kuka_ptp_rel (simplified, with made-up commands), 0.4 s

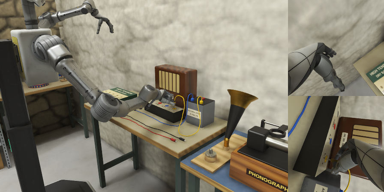R joints 17 47 -37 92 -9 -25 -4, 721 -377 106, 73 -45 -51, 55 83 5, 0, tips 18 39 121, 19 61 123, 7 49 67, -11 47 60. L joints 90 86 -65 112 84 -76 50, 644 360 528, 0 0 -100, -100 0 0, 104, tips 9 10 133, 25 -112 135, 7 -113 135, -11 -113 131. Torso joints 810. Base. Camera -184 -1406 610, 52 79 -31, 82 -56 -5

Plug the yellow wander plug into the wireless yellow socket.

R: PTP_REL {A1 -0.17, A2 -0.55, A3 0.17, A4 -0.70, A5 -0.44, A6 0.49, A7 -0.09}
R: GRIP(0.3)
R: SET_thumb({thumb_x -1.0, thumb_y -0.1, thumb_z 0.2})
